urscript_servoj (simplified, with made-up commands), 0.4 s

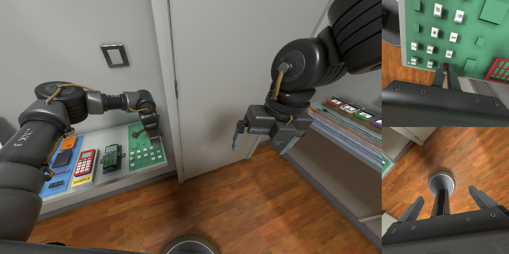R joints 136 27 -97 133 -70 39 -159, 353 -158 320, 0 0 -100, 0 -100 0, 110. L joints 93 26 -112 86 -70 4 85, 568 229 24, 0 0 -100, 91 41 0, 11. Torso joints 823. Camera 132 6 594, 72 5 -69, 7 -100 0
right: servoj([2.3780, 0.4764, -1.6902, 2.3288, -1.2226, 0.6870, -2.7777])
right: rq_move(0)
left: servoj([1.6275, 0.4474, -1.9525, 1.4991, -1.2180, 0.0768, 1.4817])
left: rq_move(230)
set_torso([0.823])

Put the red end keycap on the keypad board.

right: servoj([2.3783, 0.4768, -1.6897, 2.3298, -1.2222, 0.6870, -2.7768])
left: servoj([1.6411, 0.4506, -1.9461, 1.5089, -1.2306, 0.0845, 1.4873])
left: rq_move(238)
